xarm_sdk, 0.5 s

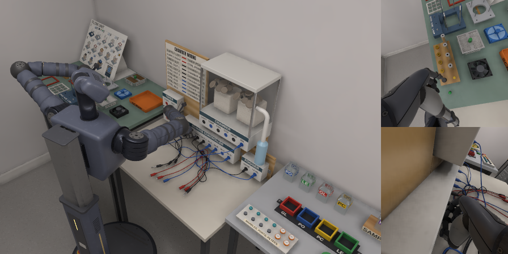R 642 -166 832, 32 -9 -94, -28 -96 -1, 1, tips 15 36 105, 18 58 107, 6 45 63, -10 43 56, -22 42 51. L 413 341 1057, 18 -49 -85, 0 -87 50, 72, tips 15 12 123, 16 -106 124, 6 -44 74, -10 -40 66, -21 -39 60. Base. Camera -743 -964 2133, 69 40 -61, 51 -86 1
right.set_servo_cartesian([641.9, -166.5, 832.5, -179.7, -19.7, -16.4])
right.set_gripper_position(5)
right.move_thumb(14.9, 35.8, 104.9)
right.move_index(18.4, 57.9, 106.7)
right.move_middle(6.3, 45.1, 62.8)
right.move_ring(-9.9, 43.0, 55.7)
right.move_little(-22.0, 42.1, 50.5)
left.set_servo_cartesian([412.6, 340.7, 1057.0, 149.5, -8.8, 5.0])
left.set_gripper_position(638)
left.move_thumb(15.1, 12.3, 123.0)
left.move_index(15.5, -105.6, 123.8)
left.move_middle(6.2, -44.1, 73.9)
left.move_ring(-9.9, -40.2, 66.2)
left.move_little(-21.0, -39.1, 59.5)
base.move(0.0, 0.0, 0.0)

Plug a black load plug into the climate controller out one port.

right.set_servo_cartesian([623.3, -158.3, 848.1, -179.7, -19.6, -20.4])
right.set_gripper_position(62)
right.move_thumb(14.1, 31.8, 105.4)
right.move_index(18.3, 60.9, 106.6)
right.move_middle(6.4, 45.0, 62.9)
right.move_ring(-10.1, 42.9, 55.5)
right.move_little(-22.3, 42.1, 50.7)
left.set_servo_cartesian([413.7, 340.1, 1056.7, 149.6, -8.7, 5.0])
left.set_gripper_position(634)
left.move_thumb(15.1, 12.0, 123.1)
left.move_index(15.7, -105.7, 124.2)
left.move_middle(6.1, -44.1, 73.8)
left.move_ring(-10.0, -40.3, 65.7)
left.move_little(-21.6, -39.1, 60.1)
